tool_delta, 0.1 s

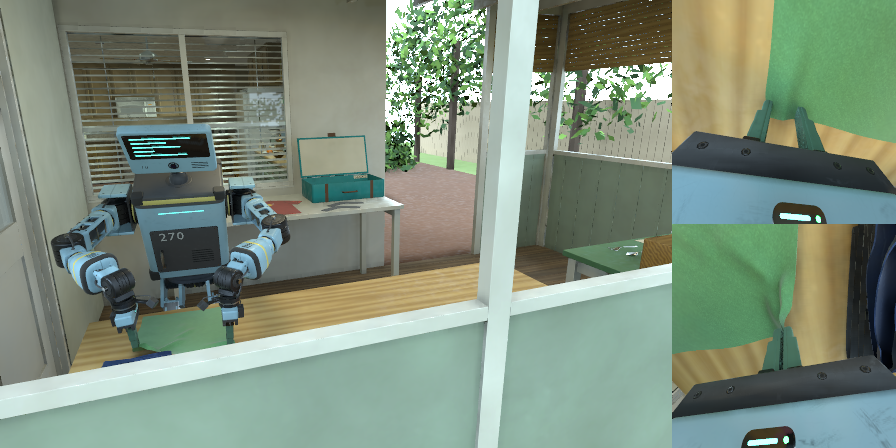R -633 702 1221, 7 99 8, 28 6 -96, 2. L -360 733 1291, -6 100 -2, -28 0 96, 33. Base. Camera 1547, 0 26 96, 100 2 0

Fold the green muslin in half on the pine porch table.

R500500500500500500498 L499503502500500500497 B500500500
